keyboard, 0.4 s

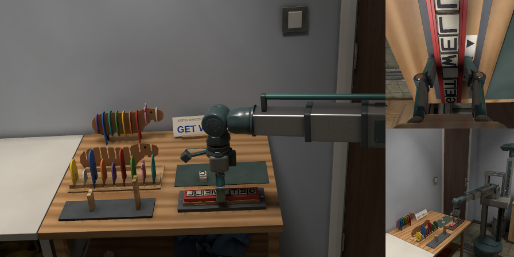R 18 850 1281, 0 100 0, 3 0 100, 43. Camera 891, -3 45 89, 100 7 0

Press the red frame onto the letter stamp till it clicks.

> x9
